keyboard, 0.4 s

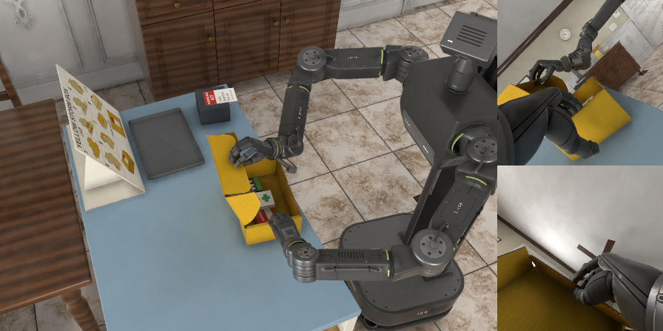R -43 1000 906, -81 22 -54, -18 -98 -13, 4, tips 13 32 104, 21 48 105, 1 50 106, -11 49 102, -23 45 92. L 88 1148 781, -16 87 47, 26 49 -83, 61, tips 13 -3 104, 18 -76 105, 3 -76 105, -10 -76 102, -23 -76 91. Base. Camera 2046, -1 74 67, 100 1 0

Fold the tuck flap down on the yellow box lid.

R> d35 r35 w4 i9 q2 l13 z37 thumb 0 -20 0 index -2 25 -1 middle 1 17 -1 ring 0 19 0 little 0 21 0 L> x15 index -1 1 0
